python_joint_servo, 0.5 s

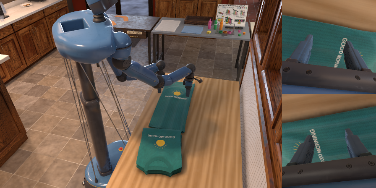R joints -13 40 55 0 -95 -128, 647 -88 928, 0 0 -100, -64 -77 0, 69. L joints -22 12 99 0 -111 -18, 470 59 927, 0 0 -100, 64 77 0, 69. Torso joints 753. Base. Camera -250 -1380 2034, 29 76 -58, 92 -38 -4
right.servo_j([-0.222, 0.695, 0.957, 0.001, -1.651, -2.230])
right.gripper.move(0.069)
left.servo_j([-0.385, 0.207, 1.736, -0.002, -1.943, -0.309])
left.gripper.move(0.069)
torso.move(0.753)
base.move(0.000, 0.000, 0.000)

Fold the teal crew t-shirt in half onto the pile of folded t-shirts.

right.servo_j([-0.220, 0.695, 0.968, 0.001, -1.660, -2.231])
left.servo_j([-0.385, 0.209, 1.743, -0.002, -1.952, -0.309])
torso.move(0.721)
